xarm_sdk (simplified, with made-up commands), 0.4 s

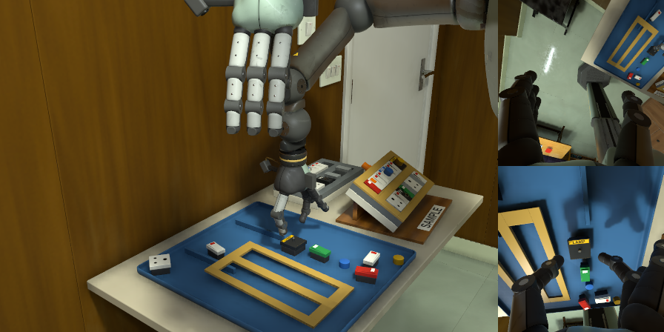R 475 -191 76, -1 -3 -100, -44 -90 3, 54, tips 0 -36 145, 23 103 129, 0 35 146, -23 96 135. L 418 248 457, 0 0 -100, 0 -100 0, 126, tips 0 76 145, 23 -74 147, 0 -74 147, -23 -74 147. Base. Camera 279 813 598, 27 -90 -35, -96 -28 -2
right.set_servo_cartesian([474.7, -190.8, 75.6, 178.3, -0.4, -26.2])
right.set_gripper_position(362)
right.move_thumb(0.0, -36.4, 144.8)
right.move_index(23.0, 102.6, 129.0)
right.move_middle(0.0, 35.0, 146.4)
right.move_ring(-23.0, 95.6, 135.1)
left.set_servo_cartesian([418.2, 247.7, 457.1, 179.9, 0.1, 0.0])
left.set_gripper_position(850)
left.move_thumb(0.0, 75.7, 144.9)
left.move_index(23.0, -74.1, 146.5)
left.move_middle(0.0, -74.1, 146.5)
left.move_ring(-23.0, -74.1, 146.5)
base.move(0.0, 0.0, 0.0)

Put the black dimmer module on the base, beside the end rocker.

right.set_servo_cartesian([473.2, -187.3, 66.4, 178.6, -0.2, -25.4])
right.move_index(23.0, 102.3, 129.2)
right.move_middle(0.0, 34.9, 146.2)
right.move_ring(-23.0, 99.6, 131.6)
left.set_servo_cartesian([417.9, 246.9, 456.9, 180.0, 0.1, 0.1])
base.move(-0.1, 0.1, 0.0)
